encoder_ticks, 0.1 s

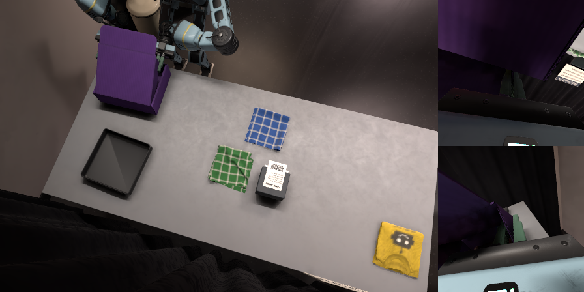R joints 160 15 -142 133 -165 97 151, 563 -134 969, 100 -4 -1, -4 -99 -15, 11. L joints 123 31 -110 134 -9 -109 114, 539 123 933, 100 9 -2, -9 98 -15, 2. Torso joints 302. Base. Camera 1167 643 2142, -28 -12 -95, -28 96 -4
3874,2217,436,3566,166,3147,3768,11,3446,2396,795,3571,1951,802,3343,2,302,0,0,2048

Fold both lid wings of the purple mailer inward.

3874,2217,437,3564,171,3147,3767,20,3444,2401,795,3573,1942,809,3353,0,302,0,0,2048
